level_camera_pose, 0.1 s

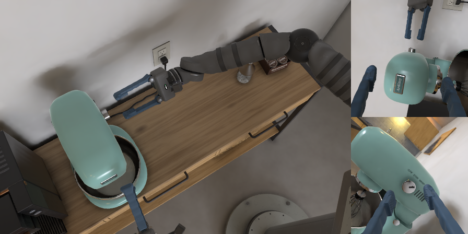R -154 889 410, -86 0 -52, -31 -80 51, 56. L -127 916 156, -40 -14 91, -7 99 12, 124. Camera 1255, 1 92 39, 100 -1 0
R461722353414500448469420551056 L468729289460486591493599512124

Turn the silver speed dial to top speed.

R467722356415500448469420551056
